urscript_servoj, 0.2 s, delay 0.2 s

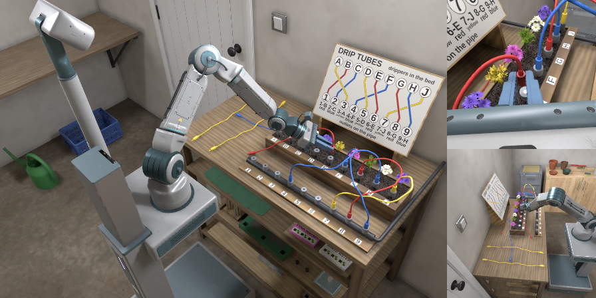R joints -18 47 -46 115 -130 20 2, 595 -309 153, 44 -77 -47, -87 -50 0, 12. Torso joints 574. Base. Camera -359 -851 1149, 46 57 -68, 72 -69 -9
servoj([-0.3170, 0.8211, -0.8028, 2.0007, -2.2694, 0.3535, 0.0281])
rq_move(226)
set_torso([0.574])
set_base([0.000, 0.000, 0.0000])

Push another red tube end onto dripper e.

servoj([-0.3018, 0.8414, -0.7688, 2.0165, -2.2876, 0.4235, 0.0640])
rq_move(255)
set_base([0.000, 0.000, -0.0004])
